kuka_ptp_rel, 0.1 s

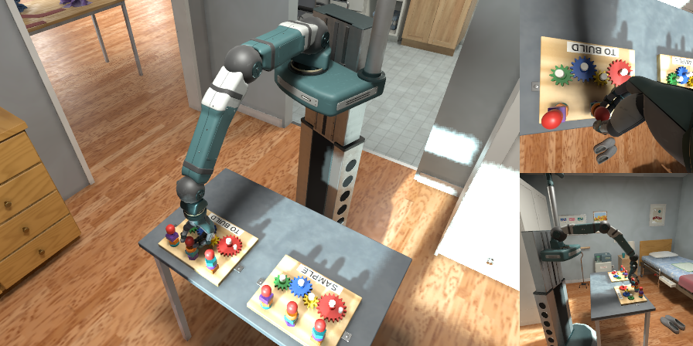R joints -18 78 65 37 -140, 641 152 101, 56 -23 -80, -74 30 -60, 27, tips 14 25 124, 21 67 125, 4 66 125. Torso joints 858. Base. Camera 852 863 1020, -42 -61 -67, -82 57 -2

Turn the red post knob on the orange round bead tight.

PTP_REL {A1 -0.07, A2 1.45, A3 -3.39, A4 2.01, A5 11.71}
GRIP(10.3)
SET_thumb({thumb_x 0.0, thumb_y 2.1, thumb_z -0.3})
SET_index({index_x -0.9, index_y -1.2, index_z -0.3})
